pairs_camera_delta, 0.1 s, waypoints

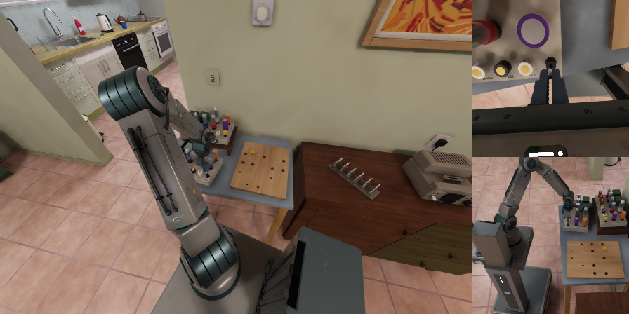R -149 63 852, 0 68 73, 94 26 -24, 5. Base. Head -67 47. Camera 773, 0 -68 -73

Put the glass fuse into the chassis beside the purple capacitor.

position x=+2 y=+3 z=+3 rotation rx=+0.0 ry=-0.4 rz=+0.3 grip=+1 | base forward=+0 left=+0 turn_left=+0.0 | head pan=+0.7 tilt=+0.1
